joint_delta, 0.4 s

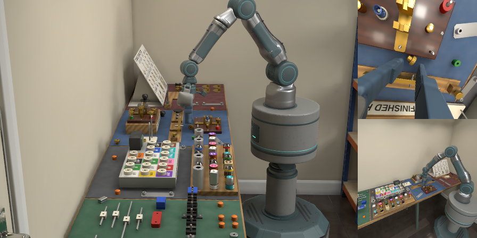R joints -16 30 111 12 36 17, 527 170 810, 3 14 -99, 19 97 14, 32. Torso joints 63. Base. Camera 842 2542 1626, -11 -94 -32, -99 12 -1

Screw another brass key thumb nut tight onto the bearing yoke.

R500513502504486498500 B500500500
